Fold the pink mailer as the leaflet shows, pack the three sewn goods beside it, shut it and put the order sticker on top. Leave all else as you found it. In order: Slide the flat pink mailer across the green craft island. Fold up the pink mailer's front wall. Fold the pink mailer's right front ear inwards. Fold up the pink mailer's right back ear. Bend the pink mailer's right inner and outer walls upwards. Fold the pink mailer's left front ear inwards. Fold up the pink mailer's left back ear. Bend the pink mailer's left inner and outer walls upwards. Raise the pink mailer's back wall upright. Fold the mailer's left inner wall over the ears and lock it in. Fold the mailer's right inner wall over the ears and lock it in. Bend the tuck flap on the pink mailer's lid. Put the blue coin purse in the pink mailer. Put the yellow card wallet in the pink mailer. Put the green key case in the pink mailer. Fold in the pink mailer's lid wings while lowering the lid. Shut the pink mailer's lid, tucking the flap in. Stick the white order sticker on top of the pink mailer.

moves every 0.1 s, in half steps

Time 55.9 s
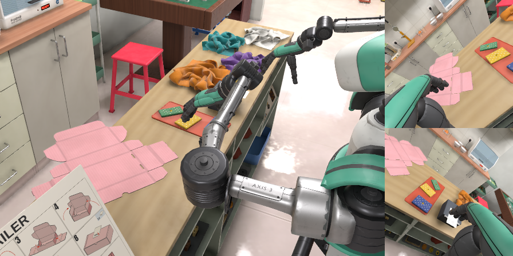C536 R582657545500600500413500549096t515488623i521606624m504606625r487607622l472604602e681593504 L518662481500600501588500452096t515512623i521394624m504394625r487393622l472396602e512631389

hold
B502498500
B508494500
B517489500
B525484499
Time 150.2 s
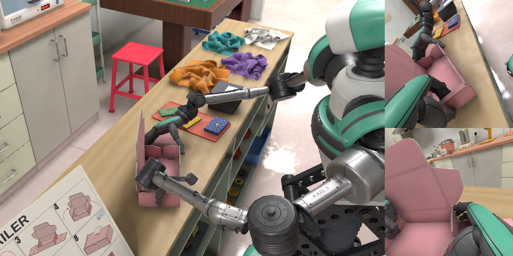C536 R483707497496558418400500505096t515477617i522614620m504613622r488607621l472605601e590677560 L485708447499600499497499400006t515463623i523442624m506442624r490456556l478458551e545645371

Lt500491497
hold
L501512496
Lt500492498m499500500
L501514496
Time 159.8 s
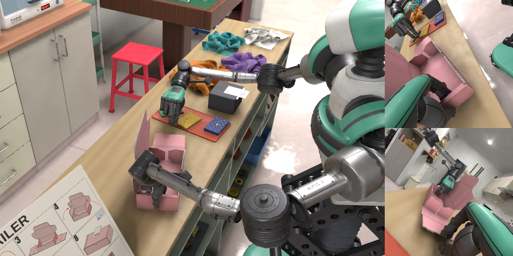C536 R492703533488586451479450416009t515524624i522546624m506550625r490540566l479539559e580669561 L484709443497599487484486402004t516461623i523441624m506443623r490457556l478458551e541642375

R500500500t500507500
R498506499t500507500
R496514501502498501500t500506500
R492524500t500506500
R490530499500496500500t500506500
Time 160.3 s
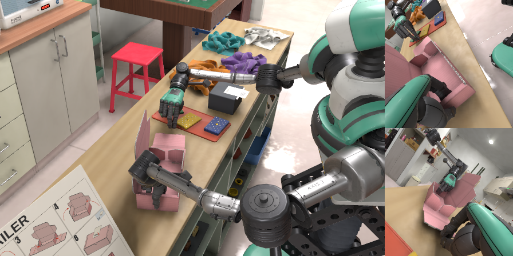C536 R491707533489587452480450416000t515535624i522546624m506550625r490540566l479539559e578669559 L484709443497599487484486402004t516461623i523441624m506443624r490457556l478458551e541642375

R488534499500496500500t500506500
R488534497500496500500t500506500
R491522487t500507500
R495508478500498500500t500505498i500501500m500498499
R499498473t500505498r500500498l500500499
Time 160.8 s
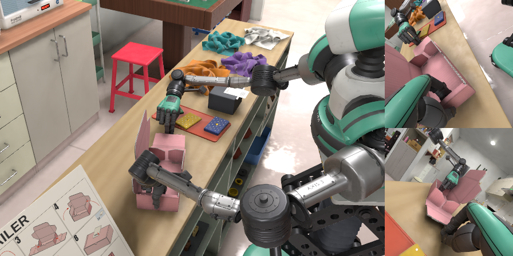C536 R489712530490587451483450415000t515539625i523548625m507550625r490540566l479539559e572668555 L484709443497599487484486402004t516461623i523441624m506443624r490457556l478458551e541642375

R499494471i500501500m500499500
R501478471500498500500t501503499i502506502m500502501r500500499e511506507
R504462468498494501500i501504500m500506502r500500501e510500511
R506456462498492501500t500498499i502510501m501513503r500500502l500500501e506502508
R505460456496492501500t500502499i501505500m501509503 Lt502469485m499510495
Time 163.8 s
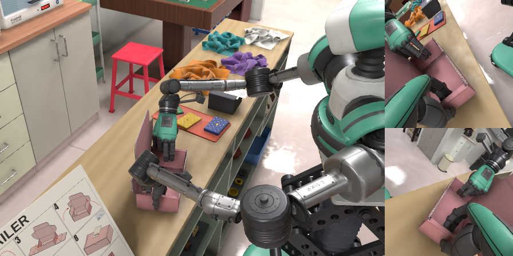C536 R490707493500600499493499400022t515529623i523566624m506566624r490541562l479540556e566666548 L484709443497599486484486402004t515462623i524442624m506443623r490457556l478458551e541643375

R499522487536500497500t500499500i501502500m500502500r500499501l500499501
R499522487536500497500t500499500i501503500m500503500
R501518490532500498500t500503500i500500501m500498500r500500503l500500502
R501512498519500499500t501518496i499492499m500491498r500501501l501500501
R501506504t503531489i498485496m499485495r500501498l501501498
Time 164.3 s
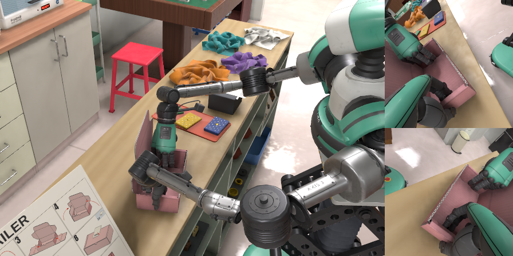C536 R490711492501597523493524403023t515528624i524566625m507566625r490541564l479539558e561663544 L484709443497599486484486402004t515462623i524442624m505443623r490457556l478458551e541643375

R500504506t504535485i498485495m499485494r500500497
R500504506t504533486r500500497
R501504504500500500500t504530487i498488496m500487495r500500497l500500498
R501504504t504530487m500492497r500501497l500500498
R501502504i499494498l500500498
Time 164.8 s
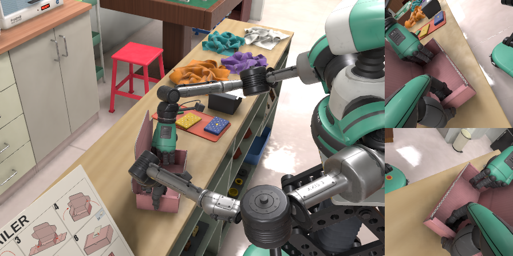C536 R490711494501597525494525403006t515535623i522557622m506556622r490543560l479540554e561663544 L484709443497599486484486402004t515462623i524442624m505443623r490457556l478458551e541643375

R499502502496500499500m499495498r500501498l500501498
R500502500494500498500t503527487r500501498l500501498
R500500500494500500500i500494498r500500498l500501498
R500500500494502500500l500501498 Lt504470484m500511494
R501500498494502500500t503528487i499489497m500490496r500499499
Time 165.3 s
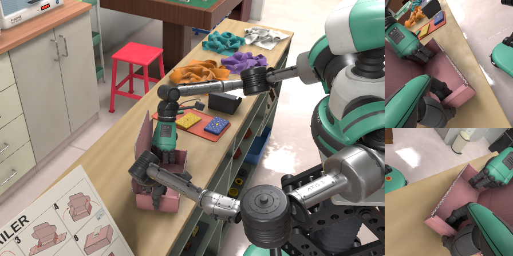C536 R490711495501597522494522403005t516538622i523558623m506557623r490544557l478542551e562663545 L484709443497599486484486402004t515462623i524442624m506443623r490457556l478458551e541643375

Rr500499499
Rt503528487
R501500498
hold
hold
R500502500487500501500t502525488i499491496m499491496
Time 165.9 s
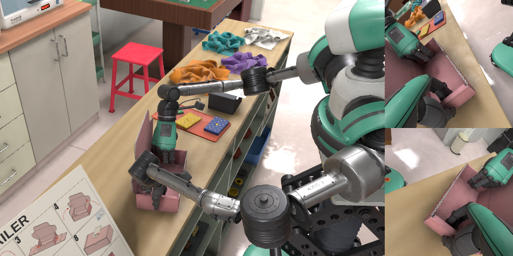C536 R490710494501598521493521402004t516538622i523557624m506557623r490543556l478542551e562664545 L484709443497599486484486402004t516461623i524442624m506443623r490457556l478458551e541643375

R501504502475500502500t501520492i499493498m499494498
R501504504468500502500t500517494i499495498m500496499
R500508506471500501500t500515495i500497499m500498500
R498510506480500499500t500514495i500499499m501500500
Rt500513495i500501500m500501500
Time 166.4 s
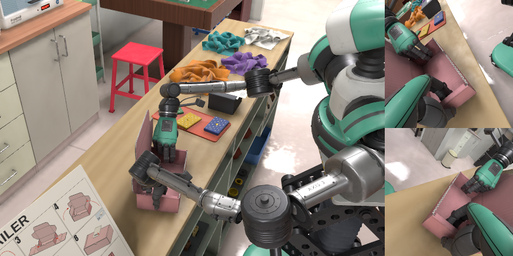C536 R490710494499600502495502400007t515535624i523557623m506556624r490544556l478542551e566666548 L484709443497599487484486402004t516461623i524442625m506443623r490457556l478458551e541643375

Rt500512496m500501500
Rt500511496
R499510502499502498500t500515495i500498500m500499500
R501510498511502497500t501525490i499493498m499492496r500499501l501500501 L499504502
R499510496524502496500t502531485i499490496m499488494 L500504500t502477490i498509497m499509496
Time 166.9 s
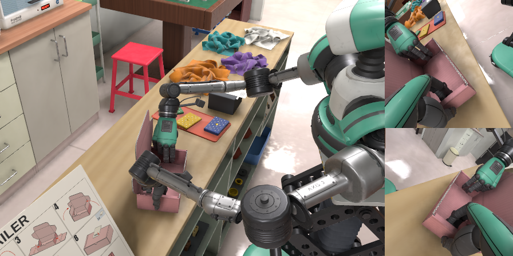C536 R490710494500600508494508400005t515537623i523557624m506556624r490544556l478542551e565666547 L484709443497599486484486402004t516461623i524442624m506443623r490457556l478458551e541643375

R500510494519502497500r500499500 Lt501492497i499503499m500503499
R499508496t503531485i498489496m499488494 Lt500501500i500499500m500499500
R499508498501500498500 Lt500501500i500499500
Rm500488494 Lt500501500i500498500m500498500
Lt500501499i500497500m500497500
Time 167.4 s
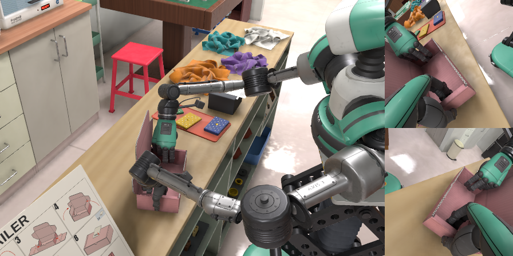C536 R490710494500599514494514401004t515537623i522556624m506556623r490543556l479542551e563665546 L484709443497599486484486402009t516465624i524440625m506441623r490457556l478458551e541643375

Lt500506499i500494500m500494500r500501501l500501501
Lt500513500i500490500m500489501r500501502l500500503
Lt500512501i500493501m500492502r500502506l500501504
Lt500507501m500495501l501502506
L498498499t500503501i500497501m500497501r500503507
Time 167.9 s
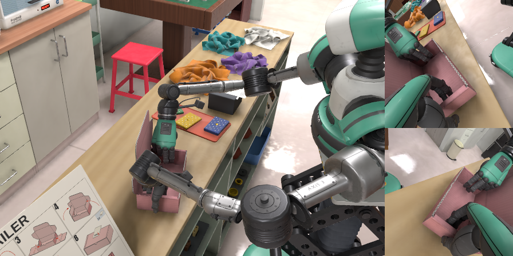C536 R490710494500599514494514401004t515537623i523556624m507556623r490543556l479542551e563665546 L484709443497599486484486402031t515477624i524431625m506431625r490459559l478460555e541643375

L500482500m500497500r500501509l501500502
L500458500r500500509l500500502
L497434503502492501500i500499500r500499504
R502508501 L497424503505482503500r500499500
L501436504509472506500r500500498l501501501e516472463
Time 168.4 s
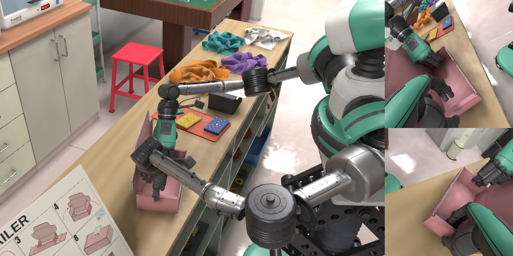C536 R490710494500599514494514401004t515537623i523556624m507556623r490543556l479542551e563665546 L484695444497599488492488401035t515478624i524428626m506428625r490460568l478460559e542639372

L501450502511466507500r500500498e521476458
L503460503513462507500e524480457
L503462505513462507500
L504462507510462509500
L504460507510462509500
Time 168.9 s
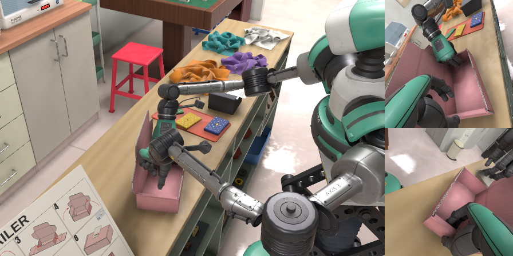C536 R490710494501599514494514401004t515537623i523556624m507556623r490543556l479542551e563665546 L485685445492600496525498403035t515478624i524428626m506428625r490460566l479461560e548633362

L504462507512462509500
L504462507513462507500
L506462510513462507500
L508462510511462507500
L508462510510462509500
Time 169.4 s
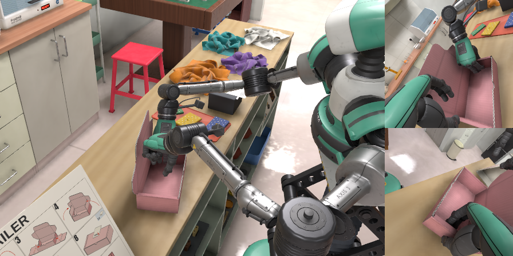C536 R490710494500599514494514401004t515537623i523556624m507556623r490543556l479542551e563665546 L487675448485599502556510417035t515478624i524428626m506428625r490460566l479461560e552630356

L506462510512462509500
L506462510512462509500
L508464510511462507500
L507462512511462507500
L505462512512462509500e491492510
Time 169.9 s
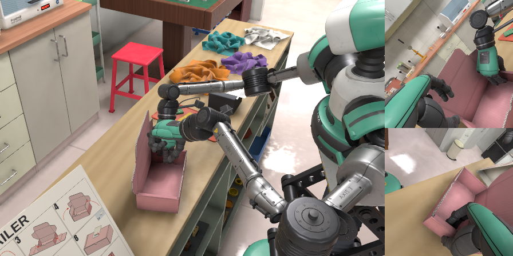C536 R490710494500599514494514401004t515537623i523556624m507556623r490543556l479542551e563665546 L488665450476597505578523442035t515478624i524428626m506428625r490460566l479461560e553629355

L505464512512460509500e486492515
L505464514511460507500e480494522
L502464517511462507500e473496530
L497464518510462509500
L493468519510462509500
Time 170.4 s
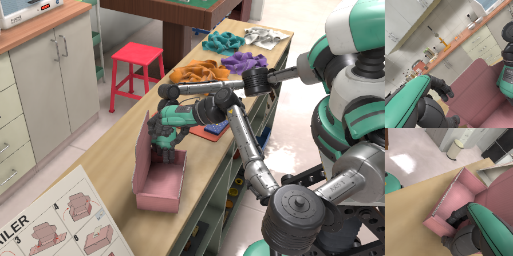C536 R490710494500599514494514401004t515537623i523556624m507556623r490543556l479542551e563665546 L488656454467594505591533474035t515478624i524428626m506428625r490460566l479461560e548628361

L486468523510464509500
L464470536507474506500
L443474551503484503500
L431486550e468490566
Rt502531484i499490496l500500499 L435500541e479494550
